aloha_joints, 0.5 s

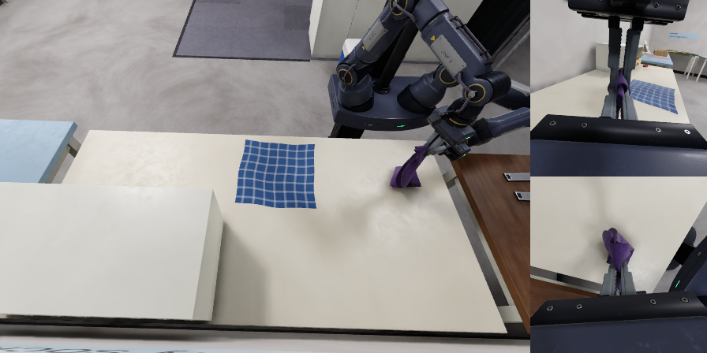R joints -44 35 -22 80 -6 76 94, 471 -36 225, 0 0 -100, -92 -38 0, 6. L joints 50 75 74 120 106 2 162, 469 -30 199, 38 -93 0, -93 -38 0, 6. Torso joints 466. Base. Camera 960 -562 824, -52 1 -85, -2 100 2
[0.874, 1.312, 1.295, 2.100, 1.852, 0.042, 2.820, 0.06, -0.768, 0.605, -0.386, 1.393, -0.107, 1.331, 1.642, 0.05, 0.466, 0.000, 0.000, 0.000]

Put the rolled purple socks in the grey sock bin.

[0.878, 1.317, 1.300, 2.101, 1.850, 0.038, 2.820, 0.01, -0.767, 0.605, -0.387, 1.393, -0.108, 1.332, 1.641, 0.27, 0.466, 0.000, 0.000, 0.000]
